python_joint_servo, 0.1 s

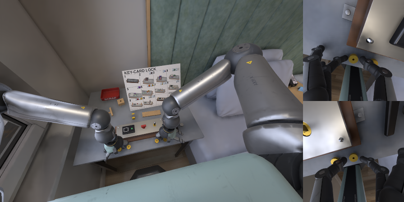R joints 99 29 -127 133 -60 -15 -70, 330 -145 29, 0 -1 -100, -21 -98 0, 31, tips 0 -26 145, 23 102 129, 0 24 146, -23 102 129. L joints 94 29 -124 132 -63 -17 -70, 328 138 17, 0 0 -100, 22 -97 0, 28, tips 0 24 144, 23 -78 145, 0 -22 146, -23 -82 144. Torso joints 650. Base. Camera 130 -15 657, 63 -13 -77, -20 -98 0
right.servo_j([1.734, 0.498, -2.218, 2.325, -1.049, -0.268, -1.221])
right.gripper.move(0.031)
right.move_thumb(0.000, -0.026, 0.145)
right.move_index(0.023, 0.102, 0.129)
right.move_middle(0.000, 0.024, 0.146)
right.move_ring(-0.023, 0.102, 0.129)
left.servo_j([1.647, 0.507, -2.159, 2.296, -1.101, -0.304, -1.219])
left.gripper.move(0.028)
left.move_thumb(0.000, 0.024, 0.144)
left.move_index(0.023, -0.078, 0.145)
left.move_middle(0.000, -0.022, 0.146)
left.move_ring(-0.023, -0.082, 0.144)
torso.move(0.650)
base.move(0.000, 0.000, 0.000)

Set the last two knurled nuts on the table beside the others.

right.gripper.move(0.032)
right.move_middle(0.000, 0.023, 0.146)
right.move_ring(-0.023, 0.102, 0.130)
left.servo_j([1.667, 0.510, -2.147, 2.315, -1.114, -0.286, -1.201])
left.gripper.move(0.030)
left.move_thumb(0.000, 0.025, 0.144)
left.move_index(0.023, -0.081, 0.144)
left.move_ring(-0.023, -0.085, 0.142)
